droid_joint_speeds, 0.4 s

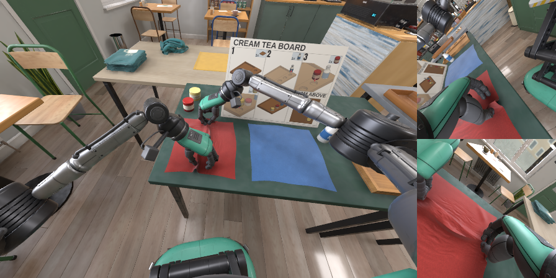R joints 80 37 -72 78 96 -62 -42, 592 -88 13, 0 1 -100, 28 96 1, 0, tips 17 42 121, 23 57 124, 6 50 123, -10 43 56, -22 42 51. L joints 59 27 -56 108 80 -81 -41, 401 -32 15, 1 0 -100, 27 96 0, 28, tips 15 -31 125, 24 -73 125, 7 -74 125, -10 -40 66, -21 -39 60. Torso joints 182. Base. Camera 170 -12 421, 63 -12 -77, -15 -99 3

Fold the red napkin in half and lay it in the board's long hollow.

[0.00, -0.01, 0.01, -0.01, 0.00, 0.01, -0.01, 1.00, -0.001, 0.007, -0.001, 0.000, -0.005, 0.001, 0.000, -0.005, 0.001, 0.000, 0.000, 0.000, 0.000, 0.000, 0.000, 0.00, 0.00, 0.00, 0.00, 0.00, 0.00, 0.00, 0.88, 0.000, -0.014, -0.001, 0.000, 0.000, 0.000, 0.000, 0.000, 0.000, 0.000, 0.000, 0.000, 0.000, 0.000, 0.000, 0.000, 0.000, 0.000, 0.000]
